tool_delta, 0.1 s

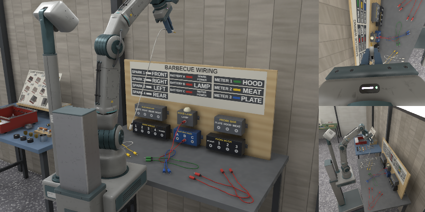R 51 59 1596, 35 85 40, -34 51 -79, 12. Camera 773, 0 27 96, 100 2 0

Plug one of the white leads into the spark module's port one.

R500500500500500500488
